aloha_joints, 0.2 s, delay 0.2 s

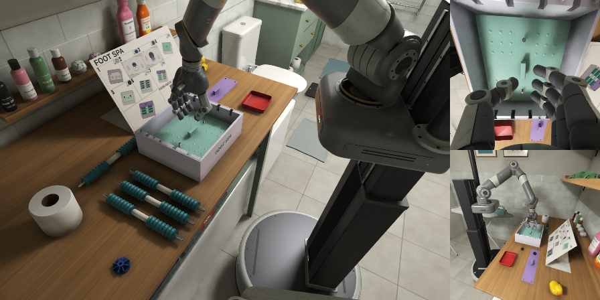R joints -32 52 -50 115 48 49 -51, 549 -81 143, 4 -2 -100, 95 -32 4, 26, tips 0 -25 176, 30 24 178, 0 24 178, -30 24 178. Torso joints 921. Base. Camera 317 683 731, 10 -71 -69, -98 -19 6
[-0.553, 0.902, -0.875, 2.002, 0.846, 0.860, -0.893, 0.17, 0.000, -0.025, 0.176, 0.030, 0.024, 0.178, 0.000, 0.024, 0.178, -0.030, 0.024, 0.178, 0.921, 0.000, 0.000, 0.000]

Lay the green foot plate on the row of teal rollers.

[-0.519, 0.941, -0.823, 1.994, 0.911, 0.815, -0.917, 0.17, 0.000, -0.025, 0.176, 0.030, 0.024, 0.178, 0.000, 0.024, 0.178, -0.030, 0.024, 0.178, 0.921, 0.000, 0.000, 0.000]
